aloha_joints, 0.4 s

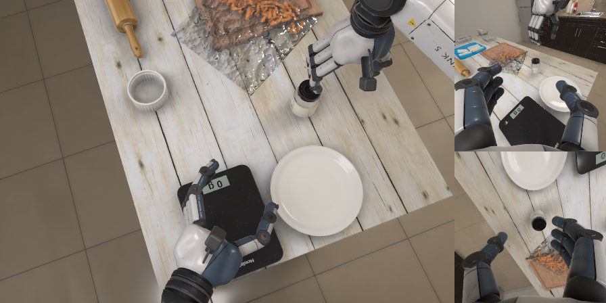R joints 149 30 59 60 124 101 132, 665 -284 218, -1 0 -100, 30 95 0, 76, tips 0 -49 145, 23 44 147, 0 44 147, -23 44 147. L joints 139 42 88 138 50 49 -20, 519 -28 247, 66 -69 -31, -75 -65 -15, 93, tips 0 55 146, 23 -55 147, 0 -55 147, -23 -55 147. Torso joints 119. Camera 407 28 830, 30 -10 -95, -35 -94 -1
[2.419, 0.740, 1.543, 2.413, 0.876, 0.859, -0.345, 0.73, 0.000, 0.055, 0.146, 0.023, -0.055, 0.147, 0.000, -0.055, 0.147, -0.023, -0.055, 0.147, 2.593, 0.516, 1.023, 1.055, 2.171, 1.754, 2.300, 0.60, 0.000, -0.049, 0.145, 0.023, 0.044, 0.147, 0.000, 0.044, 0.147, -0.023, 0.044, 0.147, 0.119]

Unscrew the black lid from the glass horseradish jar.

[2.233, 0.449, 1.488, 2.306, 0.604, 1.143, -0.047, 0.79, 0.000, 0.060, 0.144, 0.023, -0.058, 0.146, 0.000, -0.058, 0.146, -0.023, -0.058, 0.146, 2.461, 0.437, 0.982, 0.954, 2.163, 1.633, 2.462, 0.60, 0.000, -0.048, 0.144, 0.023, 0.046, 0.147, 0.000, 0.046, 0.147, -0.023, 0.046, 0.147, 0.118]
